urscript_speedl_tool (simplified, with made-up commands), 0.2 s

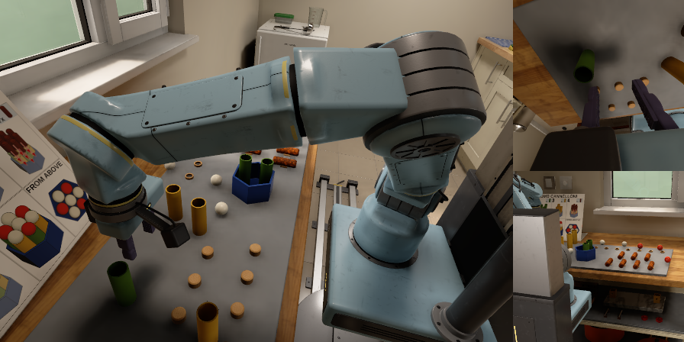R -158 371 292, 0 100 1, 24 -1 97, 44. Base. Camera 495, 5 59 81, 100 -8 0

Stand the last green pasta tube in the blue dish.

speedl(in_tool([0.055, -0.127, -0.001, 0.00, 0.00, 0.00]), a=5)
rq_move(98)
set_base([0.000, 0.000, 0.00])
